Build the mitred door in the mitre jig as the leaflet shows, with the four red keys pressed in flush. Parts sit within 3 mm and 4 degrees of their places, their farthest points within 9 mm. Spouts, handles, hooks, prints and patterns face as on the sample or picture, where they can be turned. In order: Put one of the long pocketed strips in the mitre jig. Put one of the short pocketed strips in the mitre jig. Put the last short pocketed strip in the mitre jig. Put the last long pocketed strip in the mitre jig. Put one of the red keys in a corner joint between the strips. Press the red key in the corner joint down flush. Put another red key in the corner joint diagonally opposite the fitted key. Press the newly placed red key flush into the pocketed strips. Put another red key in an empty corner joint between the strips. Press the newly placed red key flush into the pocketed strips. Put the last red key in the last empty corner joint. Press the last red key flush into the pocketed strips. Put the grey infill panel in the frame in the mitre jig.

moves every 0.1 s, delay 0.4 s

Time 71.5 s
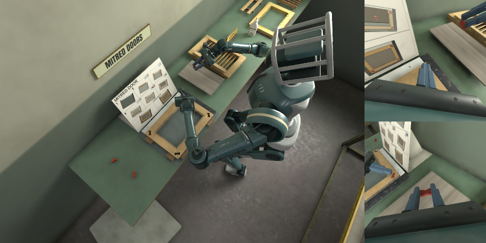C564 R523761475425561474467500594027e634751505 L501774428488561579599501514000e522724314

L500514499
L501514498
hold
hold
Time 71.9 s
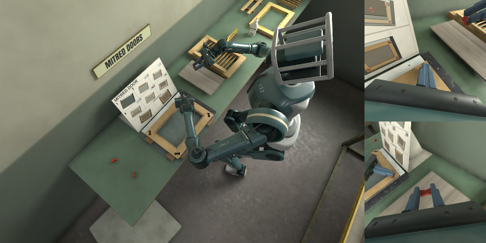C564 R523761475425561474467500594027e634751505 L501776428488559580599502514000e522725314

hold
L501507497
L501499496
L501489495
L501480493
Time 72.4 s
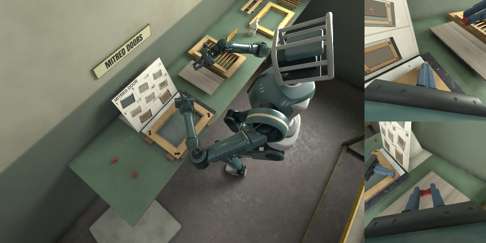C564 R524761475425561474467500594027e634751505 L501776429487558581599502514000e522726314

L501480491
L501485493
L500492496
hold
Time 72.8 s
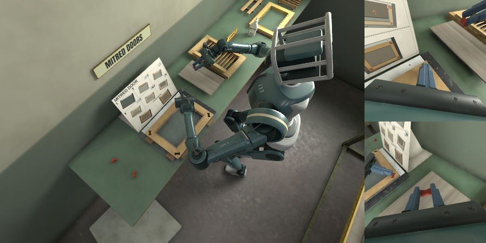C564 R523761475425561474467500594027e634751505 L501770426488560579599501514000e522723312

hold
hold
L495499494500495500540
L489498486500490500540
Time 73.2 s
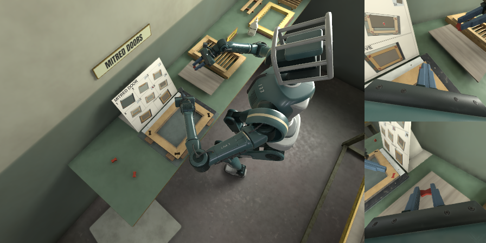C564 R523761475425561474467500594027e634751505 L501767424488560579599501514000e523721310

L484496479500486500540
L480495475500483500536
L478495472501481500500
L476496469501480500500e512501481
L474496466500479500500e511499483
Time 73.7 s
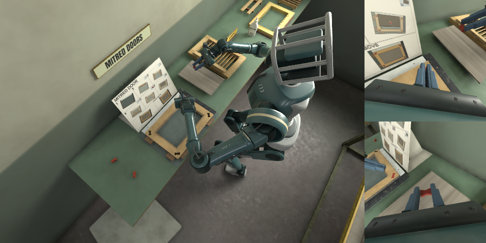C564 R523761475425561474467500594027e634751505 L499767421481561577597501523013e525722305

L472497463500480500500e512498482
L470499459500480500500e512498483
L468499455500480500500e513496482
L467499453500480501500e513495482
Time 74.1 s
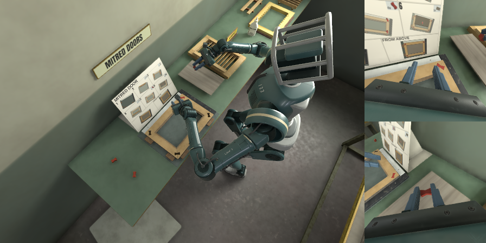C564 R523761475425561474467500594027e634751505 L489765408460560569587501549044e530723298

L465500451500480501500e512494484
L465501451500480500500e510495487
L466500450501481500500e509494489
L468501449501482500500e509494489
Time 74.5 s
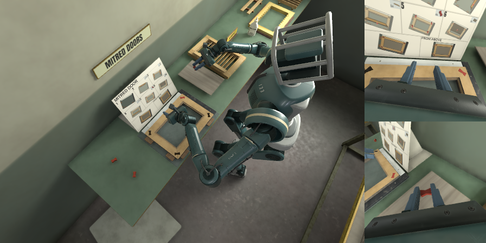C564 R523761475425561474467500594027e634751505 L476764390442560555569501572044e535721290

L470502447500482501500e509494490
L474503446499483501500
L478504444500485500500
L481507443500487500500
